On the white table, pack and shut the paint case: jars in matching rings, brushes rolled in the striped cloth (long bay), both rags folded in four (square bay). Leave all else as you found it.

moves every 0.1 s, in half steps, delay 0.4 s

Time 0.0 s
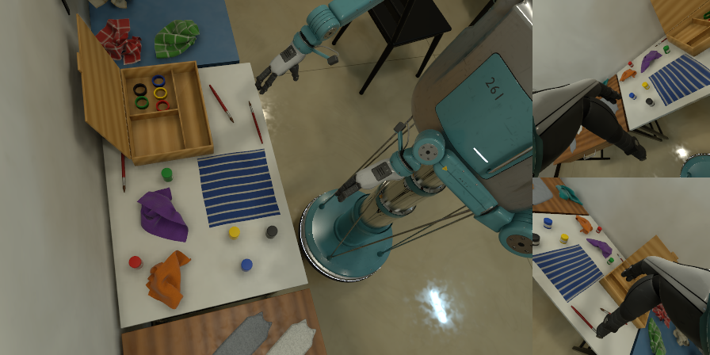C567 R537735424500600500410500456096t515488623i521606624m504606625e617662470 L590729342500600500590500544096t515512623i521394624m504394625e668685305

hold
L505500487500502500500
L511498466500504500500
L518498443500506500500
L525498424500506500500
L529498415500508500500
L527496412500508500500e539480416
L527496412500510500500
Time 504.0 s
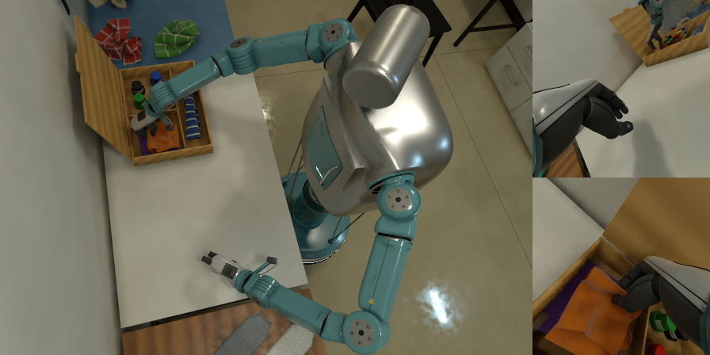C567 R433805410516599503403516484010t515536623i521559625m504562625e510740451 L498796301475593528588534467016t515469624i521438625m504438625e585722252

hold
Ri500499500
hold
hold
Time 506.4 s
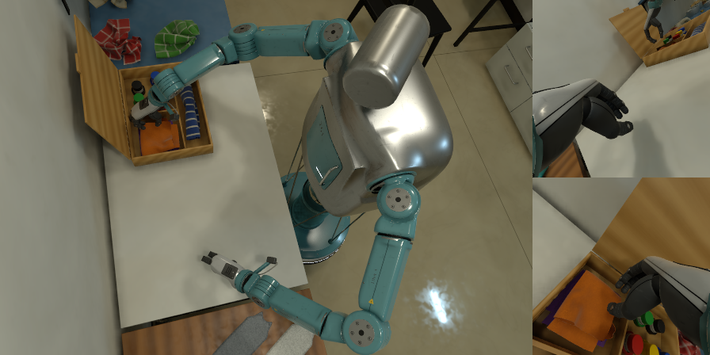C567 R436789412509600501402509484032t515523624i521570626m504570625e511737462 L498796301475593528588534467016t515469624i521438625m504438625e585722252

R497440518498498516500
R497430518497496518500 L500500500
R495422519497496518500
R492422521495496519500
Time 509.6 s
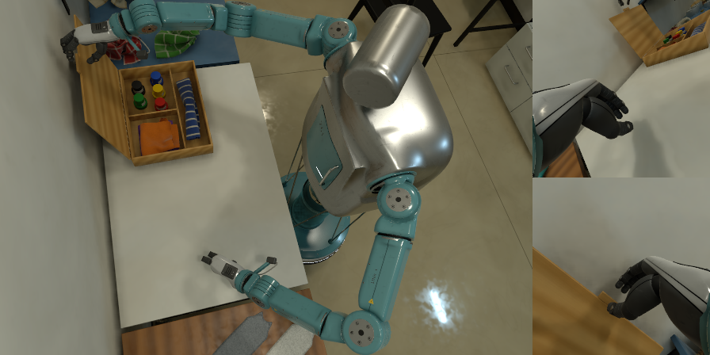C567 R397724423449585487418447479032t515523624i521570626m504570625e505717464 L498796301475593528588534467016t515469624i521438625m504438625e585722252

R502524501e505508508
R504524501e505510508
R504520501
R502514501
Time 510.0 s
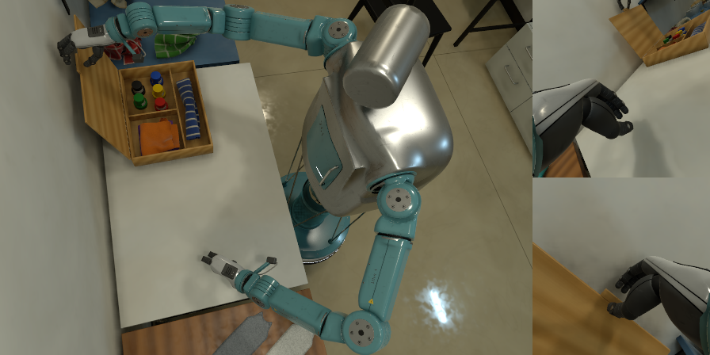C567 R396728423449585487418447479032t515523624i521570626m504570625e504718463 L498796301475593528588534467016t515469624i521438625m504438625e585722252

R502508501
hold
hold
R499500502502500501500
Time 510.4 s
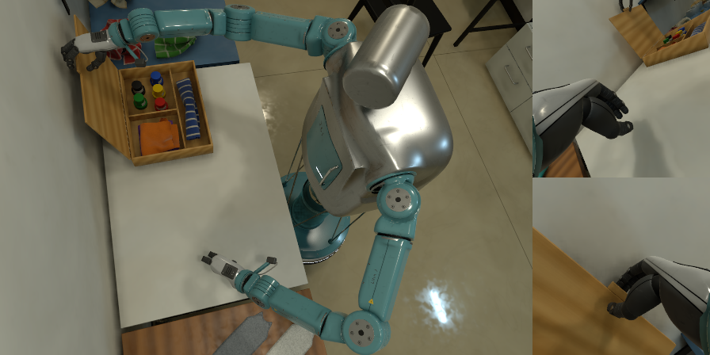C567 R396732423449585487418447479032t515523624i521570626m504570625e505720464 L498796301475593528588534467016t515469624i521438625m504438625e585722252

hold
hold
R504498500t500504500i500494500m500495500
R510498502
R514498503499500502500i500494499
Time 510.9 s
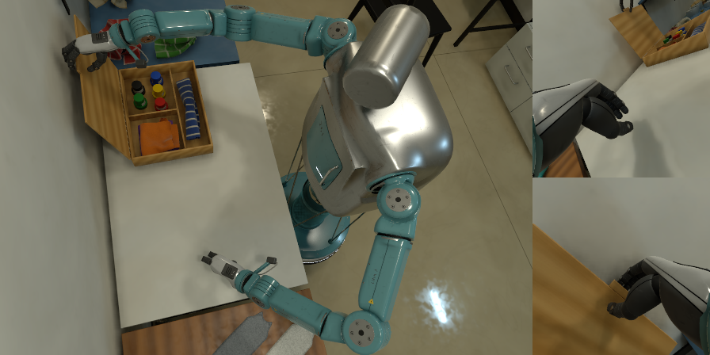C567 R397732423448585487418447479032t515523624i521570626m504570625e505720464 L498796301475593528588534467016t515469624i521438625m504438625e585722252

R516496504t500503500i500499499m500496500
R518496503t500503500
R518496503499500502500t500503500i500501500
R518496505t500499500m501500500
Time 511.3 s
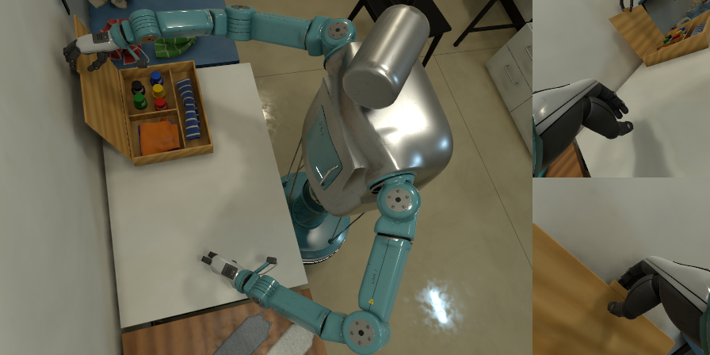C567 R398732424448584487418446479024t515527624i521565626m504566625e506721466 L498796301475593528588534467016t515469624i521438625m504438625e585722252

R518498505t500503499i500497499m500499499
R518498505499500502500t501510497i500493498m500496498
R518498505t502517495i499489497m500494498
R516498504
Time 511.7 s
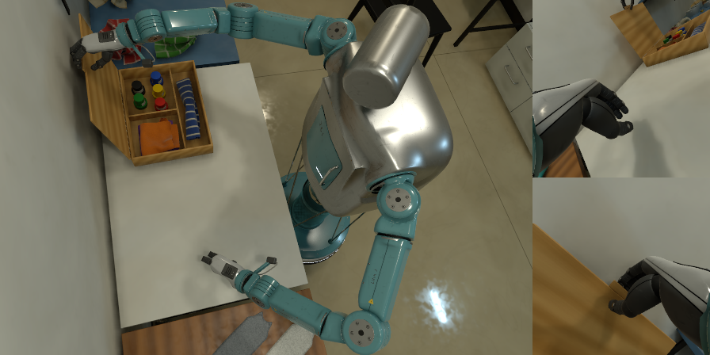C567 R402731424447584487419445479020t515529624i521566625m504564625e508723470 L498796301475593528588534467016t515469624i521438625m504438625e585722252

R510498502t501510497i500493498m500496499
R504498501t500504499i500495499
R502498501499500502500t500503499i500496499
Rt500502500m500497500
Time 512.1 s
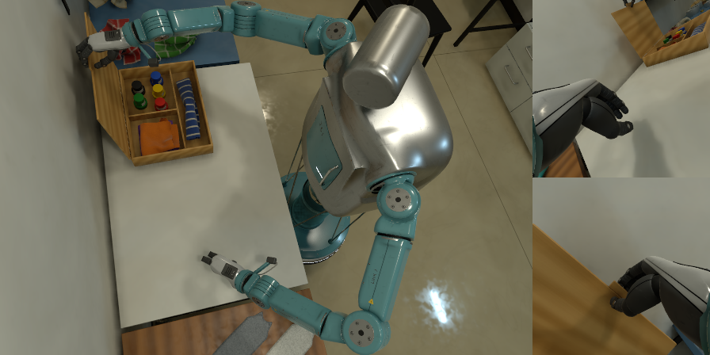C567 R405730425446583487419445479005t516539621i521559623m504560624e510724473 L498796301475593528588534467016t515469624i521438625m504438625e585722252

R500500500t500501500i500498500m500498500
Rt499499501i500499500m500499500
R506500502t499497501i500501501
R519502505t499496501m500501500
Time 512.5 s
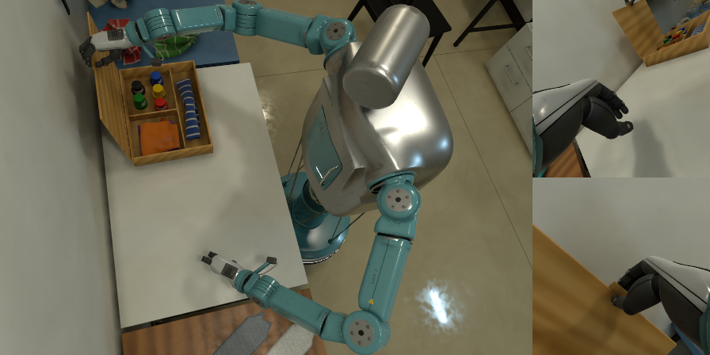C567 R406730425446583486420444479006t516538622i521559624m504559625e511724474 L498796301475593528588534467016t515469624i521438625m504438625e585722252

R535502509499500502500t500496501i500501500
R547500512499500504500t500498501m500499500
R551502513498500506500t500497501i500502500m500502500
R553504514i500502501
R543506512499498504500
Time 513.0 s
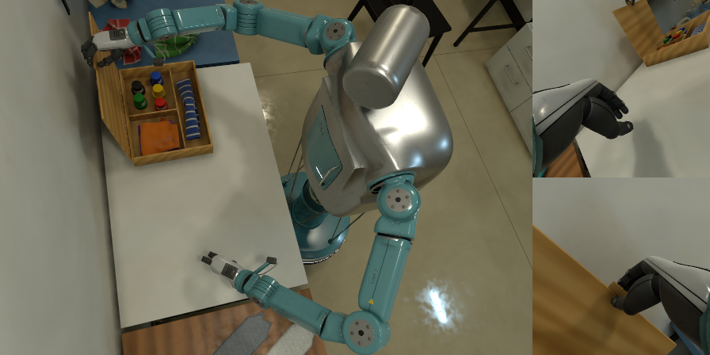C567 R410730426445582486420443480010t515535623i521560625m504560625e513725477 L498796301475593528588534467016t515469624i521438625m504438625e585722252

R521504506
hold
hold
R500500500
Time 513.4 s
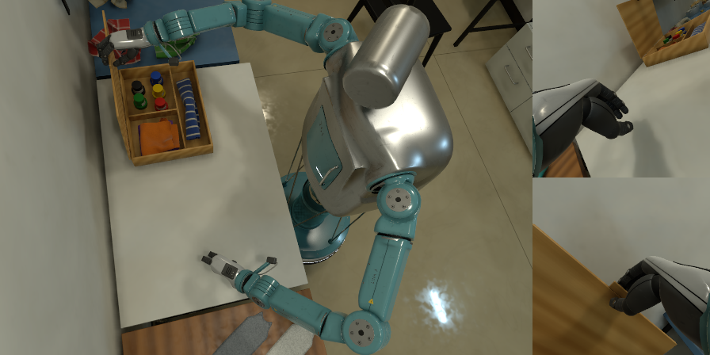C567 R419731429443581486422441480014t515532624i521562625m504561625e520727486 L498796301475593528588534467016t515469624i521438625m504438625e585722252

R504500501
R516504504499500502500
R529506507
R543510512499500504500
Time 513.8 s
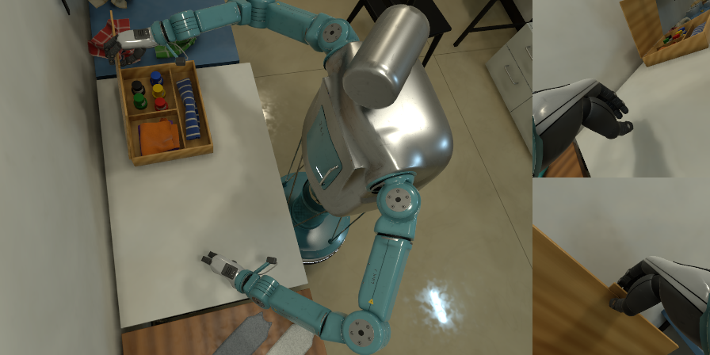C567 R420731429442580485422440480015t515532624i521562625m504562625e521728486 L498796301475593528588534467016t515469624i521438625m504438625e585722252

R551510513499500504500
R553514514498500506500
R553518514
R551522513499500504500
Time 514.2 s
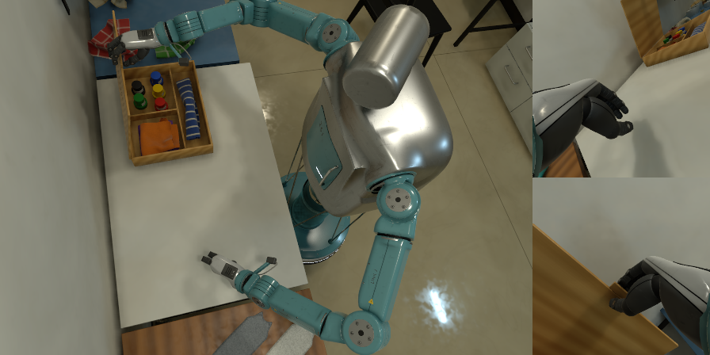C567 R426732431441579485423439480015t515532624i521562625m504562625e525728490 L498796301475593528588534467016t515469624i521438625m504438625e585722252

R551522513500500506500
R549524512
R547526512499500504500
R547530512499500504500e541486527
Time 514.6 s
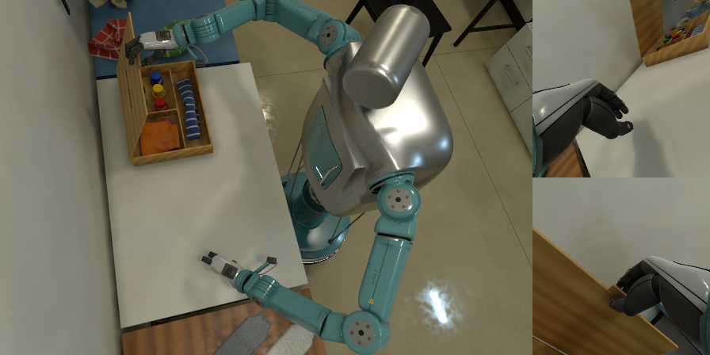C567 R436735433438577484425436481015t515532624i521562625m504562625e535728498 L498796301475593528588534467016t515469624i521438625m504438625e585722252

R547532512498500506500e540484524
R545532511498500506500
R543534512499500504500
R541536511500500504500
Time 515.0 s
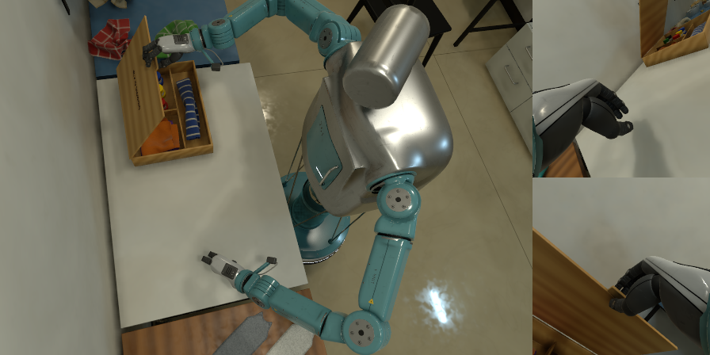C567 R447741436435574483428433481016t515531624i521562625m504562625e544726504 L498796301475593528588534467016t515469624i521438625m504438625e585722252

R539538511500500504500
R539542509498500506500
R537542510498500506500t500501500e542526501
R535544509499500504500e544532498
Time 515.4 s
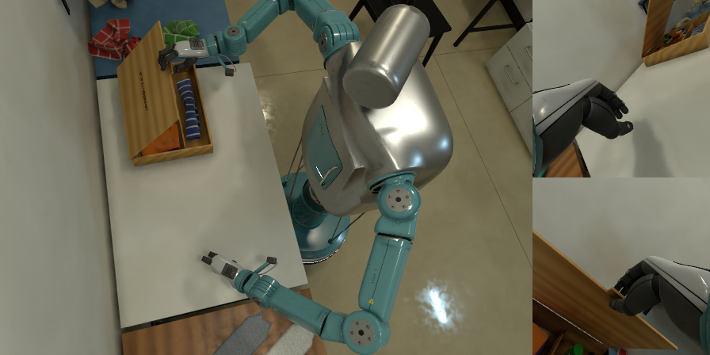C567 R455747438433572482430431482016t515531624i521562625m504562625e552724508 L498796301475593528588534467016t515469624i521438625m504438625e585722252

R533544508499500504500e548538493
R531546508498500506500e552546488
R529548509500500506500t500502500
R529550509500500504500
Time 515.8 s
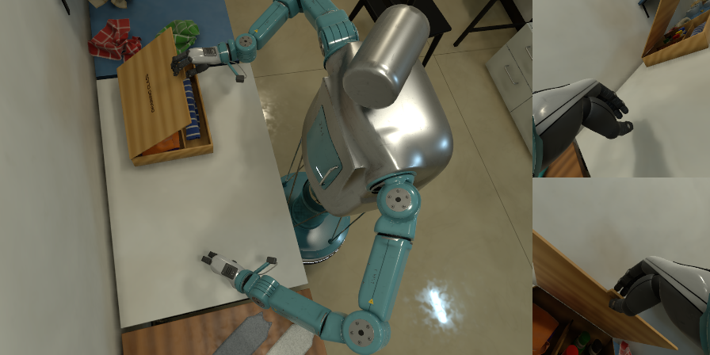C567 R464756440430569482433427483017t515530625i521562625m504562625e561729508 L498796301475593528588534467016t515469624i521438625m504438625e585722252

R527548508499502504500
R524550505498500506500t500503500
R522552504498500506500t500503499e560556455
R519552505498500506500e559554448
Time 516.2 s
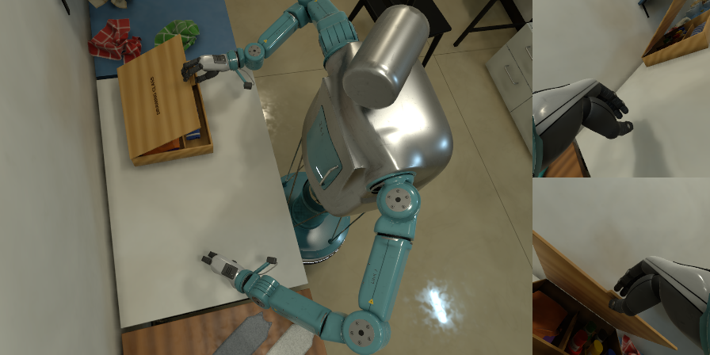C567 R470766442427566481436425483017t515530625i521562625m504562625e572739505 L498796301475593528588534467016t515469624i521438625m504438625e585722252

R518552505500500506500e555552440
R518556505e542542447
R514552503499500502500e518518477
R510542502499500502500e495500502
